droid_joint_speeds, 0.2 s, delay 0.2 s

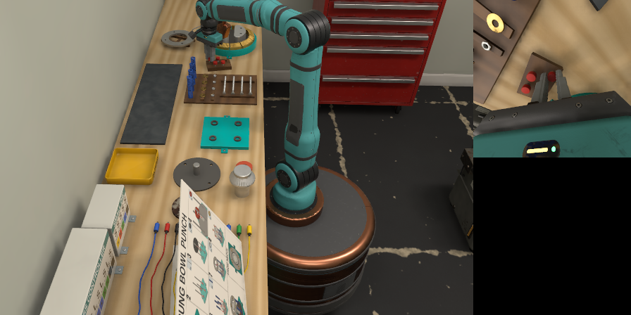R joints 34 -1 108 0 74 78, 538 -317 39, 0 0 -100, 93 -37 0, 17. Camera -95 1352 1061, 22 -71 -67, -95 -30 1

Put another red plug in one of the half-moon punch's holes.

[0.00, -0.04, -0.16, 0.00, 0.20, 0.00, 1.00]
